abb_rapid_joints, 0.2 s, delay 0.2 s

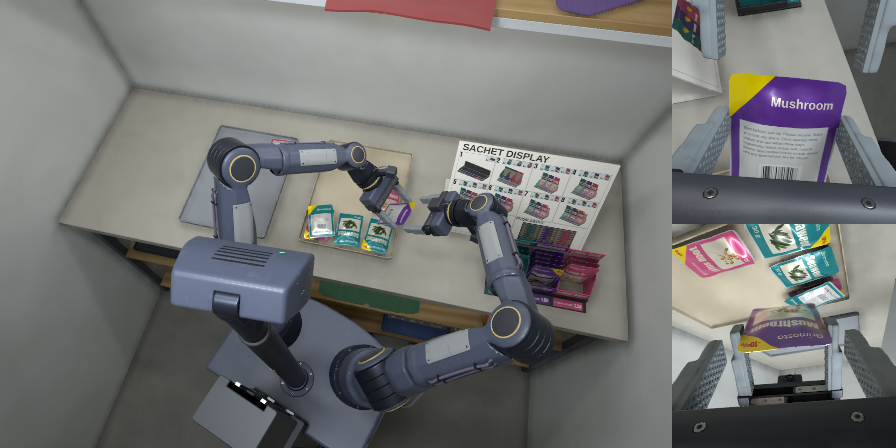R joints 28 32 43 94 4 57 -83, 480 -79 220, 0 71 -71, -100 -1 0, 89. L joints -5 35 13 95 23 46 90, 480 -30 188, 0 -70 -71, -100 -1 0, 79. Torso joints 534. Base. Camera -93 -231 1305, 36 27 -89, 51 -86 -5
T_ROB_R: MoveAbsJ [28.2,32.1,43.0,94.0,4.2,57.2,-83.3], vmax, fine, tool0;
T_ROB_R: g_MoveTo 89.5;
T_ROB_L: MoveAbsJ [-5.2,34.8,13.1,95.3,22.8,45.7,90.5], vmax, fine, tool0;
T_ROB_L: g_MoveTo 79.1;
Set_torso [533.8];
Set_base [0.0,0.0,0.0];

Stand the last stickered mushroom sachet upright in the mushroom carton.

T_ROB_R: MoveAbsJ [25.9,34.3,42.0,95.5,3.0,53.4,-82.2], vmax, fine, tool0;
T_ROB_R: g_MoveTo 77.5;
T_ROB_L: g_MoveTo 74.0;
Set_base [0.0,0.2,0.0];
